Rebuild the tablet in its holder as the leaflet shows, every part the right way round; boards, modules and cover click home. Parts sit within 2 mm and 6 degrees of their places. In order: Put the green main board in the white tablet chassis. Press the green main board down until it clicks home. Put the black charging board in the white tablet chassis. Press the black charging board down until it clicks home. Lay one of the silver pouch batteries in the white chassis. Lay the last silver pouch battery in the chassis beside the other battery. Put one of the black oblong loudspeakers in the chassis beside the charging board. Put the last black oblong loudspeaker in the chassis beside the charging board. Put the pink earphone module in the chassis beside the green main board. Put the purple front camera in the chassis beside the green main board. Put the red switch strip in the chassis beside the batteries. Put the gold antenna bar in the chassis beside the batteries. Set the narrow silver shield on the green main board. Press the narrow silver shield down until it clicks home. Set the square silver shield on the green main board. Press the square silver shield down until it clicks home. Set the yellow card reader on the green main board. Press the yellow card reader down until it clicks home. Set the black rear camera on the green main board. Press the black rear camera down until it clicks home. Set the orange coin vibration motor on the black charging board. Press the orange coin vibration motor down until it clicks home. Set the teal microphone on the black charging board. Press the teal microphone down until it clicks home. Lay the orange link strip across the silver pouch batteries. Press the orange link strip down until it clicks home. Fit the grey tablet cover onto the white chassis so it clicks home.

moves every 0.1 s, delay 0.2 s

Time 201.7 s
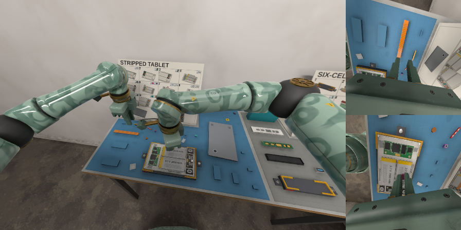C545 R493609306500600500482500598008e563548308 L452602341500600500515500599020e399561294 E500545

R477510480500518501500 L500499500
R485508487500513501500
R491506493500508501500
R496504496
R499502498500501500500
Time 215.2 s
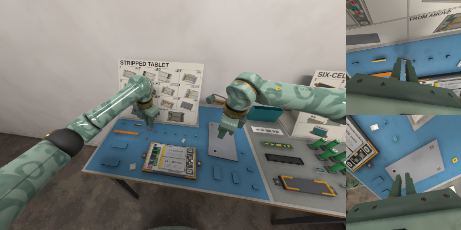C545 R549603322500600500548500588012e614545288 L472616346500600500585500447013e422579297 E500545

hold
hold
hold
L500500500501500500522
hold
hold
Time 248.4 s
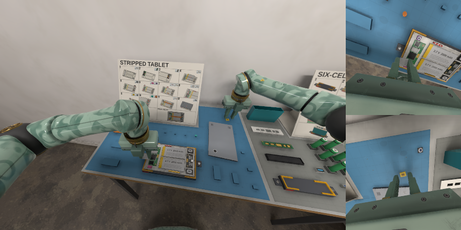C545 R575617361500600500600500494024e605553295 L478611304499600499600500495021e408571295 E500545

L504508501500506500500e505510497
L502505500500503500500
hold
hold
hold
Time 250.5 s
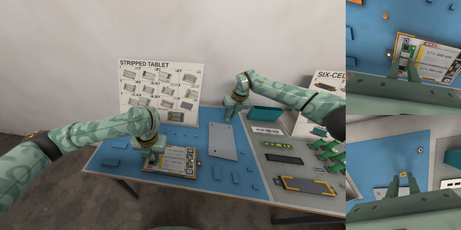C545 R575618361500600500600500494024e605554295 L481617306500600501599500485021e411577294 E500545

R500501499500499501500 L500499499
R500504499 L500496499
R500506500 L496495500
R499506500500499500500 L489496501
R499506500 L487498502
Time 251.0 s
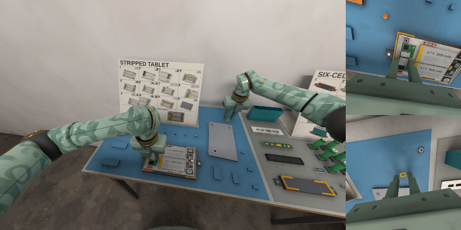C545 R575619361499600500600501495024e605554295 L481616306500600501599500485024e411577294 E500545

R500504499 L492500501
R501503499 L497502500
L499502499
L499504499
L500507499
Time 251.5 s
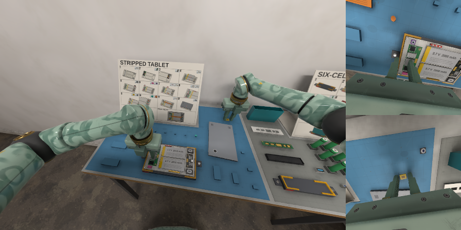C545 R575622361499600500600501496024e604556295 L477616306500600501599500485024e407577293 E500545

L500509499
hold
L499505499
L499499499
L499496499
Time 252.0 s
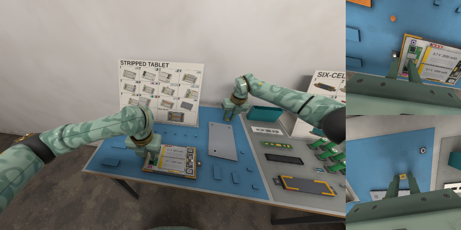C545 R575622361499600500600501496024e604556295 L477617307501600501599499485024e407577292 E500545

L500495499500500501500
L500497499
hold
hold
hold
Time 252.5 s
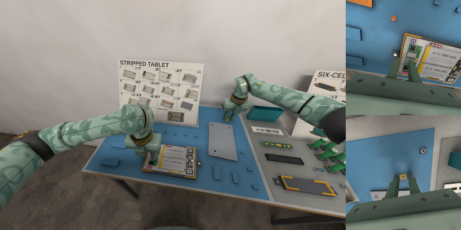C545 R575621361499600500600501496024e604556295 L477615306500600501599501485024e407576293 E500545

R500500499500500500493
hold
hold
R500499500
hold
hold
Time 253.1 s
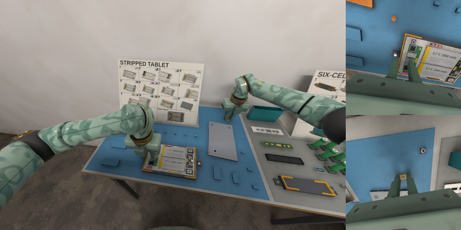C545 R575622361499600500600501496017e604556295 L477615306500600501599501485024e407576293 E500545

hold
R499500499500500500495
hold
hold
R500500500500500500504
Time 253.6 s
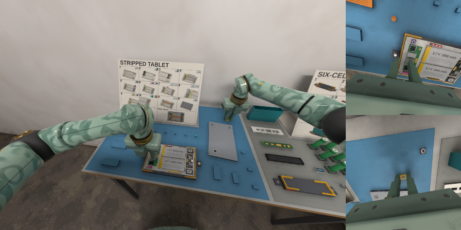C545 R575622361499600500600501496016e604556295 L477615306500600501599501485024e407576293 E500545

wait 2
R500494500 L500494500500500500494
R499487499 L499487501
R490481493 L495477503
R479479486500501500500 L488470508e491478504
R466479478 L477470517
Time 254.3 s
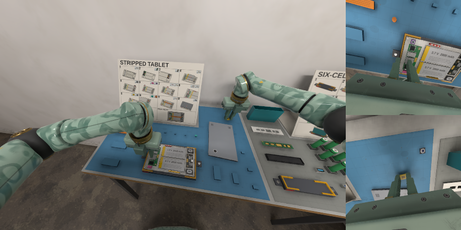C545 R575619361499600500600501496016e605554295 L477613306500600501599501485018e407573294 E500545

R458482472499502501500 L466474524
R453486470 L459483529
R452490469499501500500 L456492532
R451493469500501500500 L455499533
R450494469 L455503532500499500500e485509485
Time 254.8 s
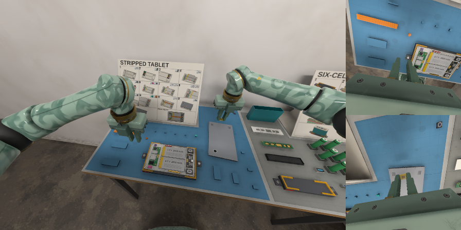C545 R557610349499600500600501494016e606551295 L463599316500600501599500485018e397563292 E500545

R450496468499501501500 L456506531
R450497468 L459508530
R451498468499501500500 L467506524
R451500468500502500500e469509513 L475505518
R452501469e466511512 L484503511
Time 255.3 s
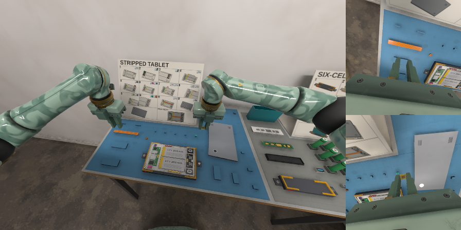C545 R531607333499600500600501492016e597552300 L440601333500600500599499485018e390567285 E500545

R452502469 L492502506
R451503468500501500500 L497500502
R451505468
R452507469500501501500 L500499500
R455509471500501501500
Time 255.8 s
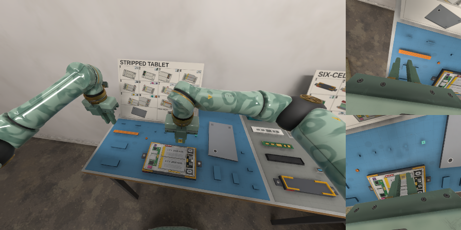C545 R503608314500600500599500489016e572557307 L432602339500600500599500485018e389568284 E500545

R462510475500501501500
R469510480500501501500
R479509486500501501500
R487507491500501500500
R494505495500501500500
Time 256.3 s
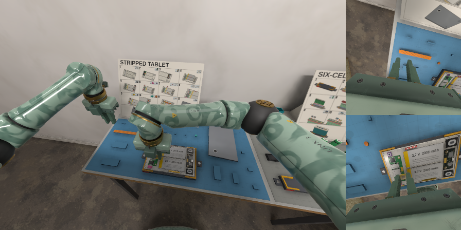C545 R482613301500600500599500487016e554562306 L432602339500600500599500485018e390568284 E500545

R498503498500501500500
hold
R500500500
hold
hold
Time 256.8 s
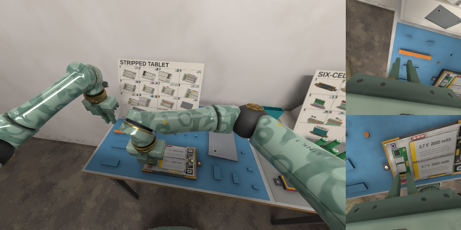C545 R480615299500600500599500486016e552563306 L432602339500600500599500485018e390568284 E500545

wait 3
R500500499
R500501499
R500502499
R500502499
R500502499
hold
hold
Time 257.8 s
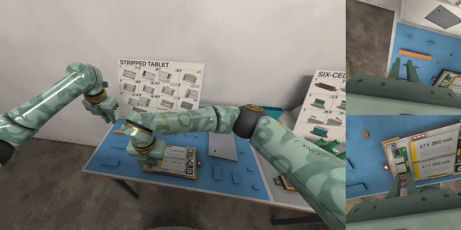C545 R480616299500600500599500486016e552563306 L432602339500600500599500485018e390568284 E500545

hold
R500500500499500500510
R500500500499500500503
R500498499
R500497499
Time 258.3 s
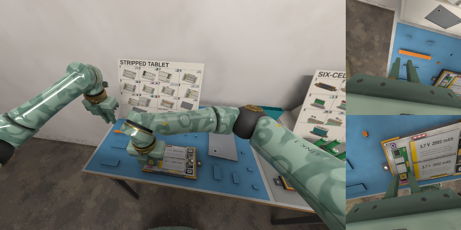C545 R480616299500600499599500486026e552564305 L432602339500600500599500485018e390568284 E500545

R497497500
R492498501
R490499501
R493500501
R497501501
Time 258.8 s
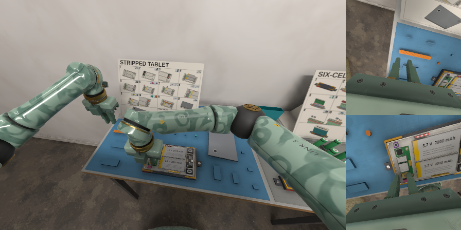C545 R477615299500600499599500486019e551563305 L432602339500600500599500486018e390568284 E500545

R499502500
R500504499
R500507499
R500508499
hold
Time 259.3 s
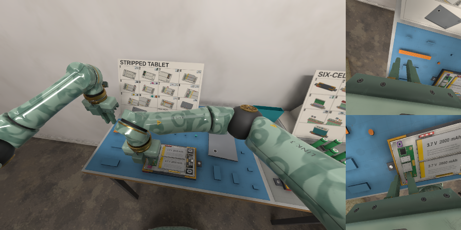C545 R476616300500600499599500486019e549563305 L432602339500600500599500485018e390568284 E500545

R500504500
R500498500
R500495500
R500495499
hold
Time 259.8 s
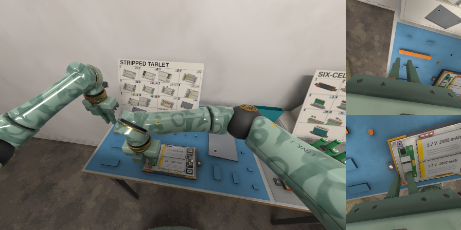C545 R476616300500600499599499486019e549563305 L432602339500600500599500486018e390568284 E500545

hold
hold
R501494500
R503488502500501500500
R513485508500507500500e513496502
R525485515500513500500
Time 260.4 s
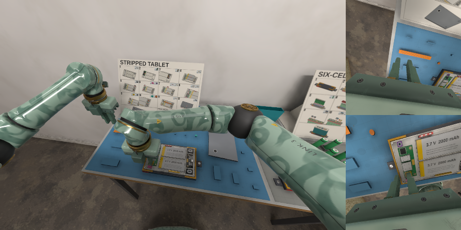C545 R476613300500600499599500486019e549561306 L432602339500600500599500486018e390568284 E500545

R537487522500517500500
R545489528500518500500
R550491531500518500500
R552492533500517500500
R553495533500517499500
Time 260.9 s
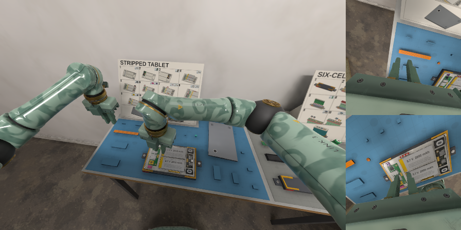C545 R491608309499600499593500464019e564560307 L432602339500600500599500485018e390568284 E500545

R553497534500518499500
R554498534500518499500
R554498533500518499500
R553499533501518499500
R553501533501517500500
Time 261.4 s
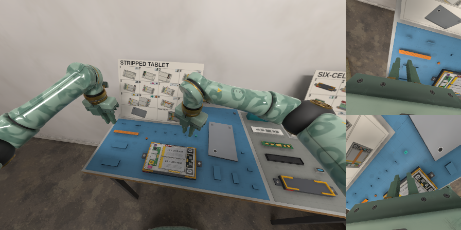C545 R522605329499600499574500433019e591557302 L432602339500600500599500485018e390568284 E500545

R553502533500517500500e522502489
R554503534500518499500
R553504534500518499500
R553504534501518499500
R553506533501518499500
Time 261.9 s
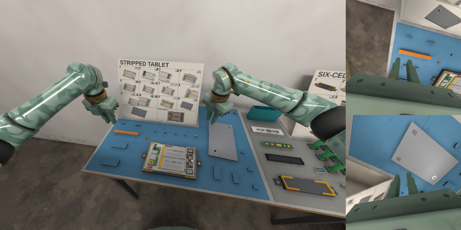C545 R547606346499600499551500414019e601557297 L432602339500600500599500486018e389568284 E500545

R552508533501518500500
R549511532501517500500
R545513529501517499500
R537513524501518499500
R528512519501517499500
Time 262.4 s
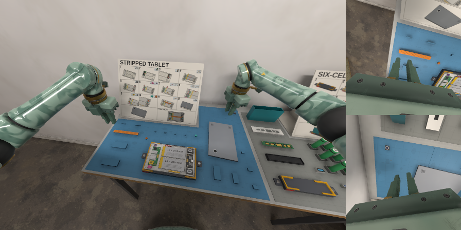C545 R577611365499600499518499402019e601556297 L432602339500600500599500486018e389568284 E500545

R519511513501513499500
R511508508501510499500
R505505505501506499500
R502503502500503500500
R501501501500501500500
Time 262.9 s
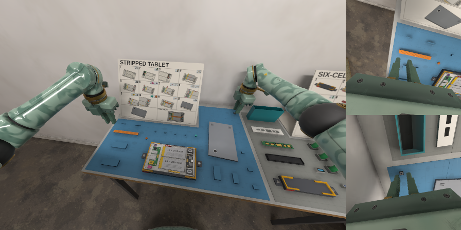C545 R589617373500600500492500400019e593557301 L432602339500600500599500485018e389568284 E500545

hold
hold
hold
hold
hold
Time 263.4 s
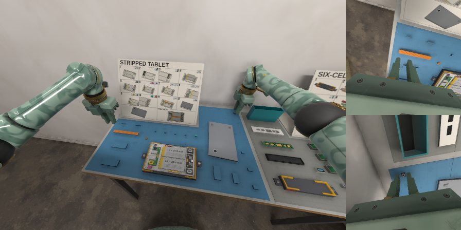C545 R590617373500600500491500400019e592557301 L432602339500600500599500485018e390568284 E500545

hold
R499502499500500499500
R499506499
R499507500
R500507500500500499500
R500505500
R500504499
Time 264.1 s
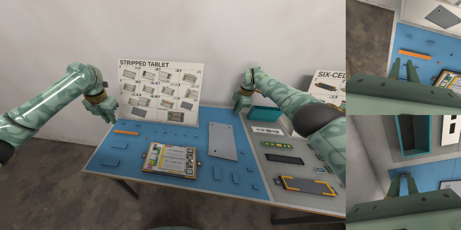C545 R589620374501600500491500400019e591558301 L432602339500600500599500485018e390568284 E500545

R500502499
hold
hold
hold
R500499500500500500493
hold
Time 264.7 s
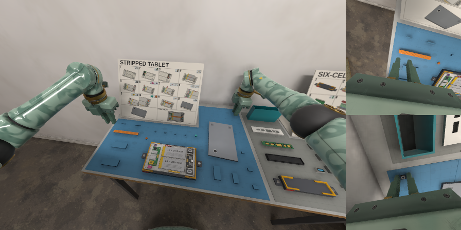C545 R589621373501600500491500400019e591559301 L432602339500600500599500485018e390568284 E500545

hold
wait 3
R500500499500500500496
hold
R500500499500500500496
hold
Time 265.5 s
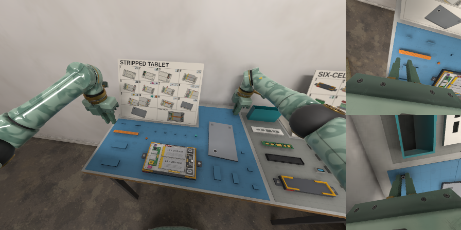C545 R589621374501600500491500400011e591559301 L432602339500600500599500485018e390568284 E500545

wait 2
R500494499
R498488499500499500500
R490481494500493500500
R478479488500487500500
R465480481499483501500
